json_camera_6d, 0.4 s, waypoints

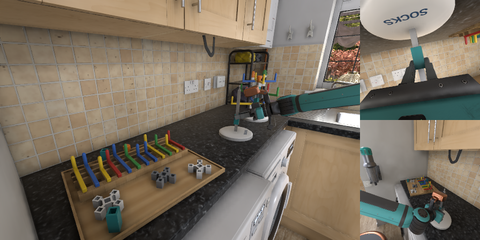R 296 -19 872, -85 21 49, -42 29 -86, 24. Base. Camera 363, -2 -95 -31
{"arm": {"position": [0.296, -0.019, 0.872], "rotation": [0.324, 0.933, 0.157, -0.423, 0.291, -0.858], "gripper": 0.024}, "base": [0.000, 0.000, 0.000]}

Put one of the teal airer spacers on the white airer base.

{"arm": {"position": [0.297, 0.022, 0.885], "rotation": [0.326, 0.933, 0.155, -0.422, 0.290, -0.859], "gripper": 0.023}, "base": [0.000, 0.000, 0.000]}
